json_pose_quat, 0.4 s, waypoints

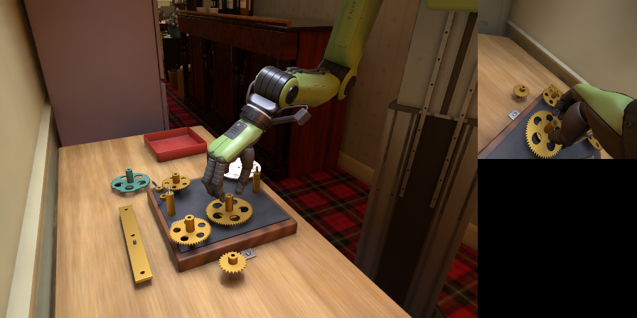R 458 -242 93, 8 -1 -100, 97 -24 8, 28, tips 15 25 124, 24 68 125, 6 68 125, -10 40 66. Base. Camera 848 125 430, -67 -59 -44, -66 75 1
{"arm": {"position": [0.458, -0.242, 0.093], "rotation": [0.027, 0.785, 0.618, 0.026], "gripper": 0.028, "thumb": [0.015, 0.025, 0.124], "index": [0.024, 0.068, 0.125], "middle": [0.006, 0.068, 0.125], "ring": [-0.010, 0.040, 0.066]}, "base": [0.000, 0.000, 0.000]}

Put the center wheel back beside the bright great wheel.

{"arm": {"position": [0.493, -0.243, 0.116], "rotation": [0.025, 0.791, 0.611, 0.021], "middle": [0.006, 0.069, 0.125], "ring": [-0.010, 0.041, 0.065]}}
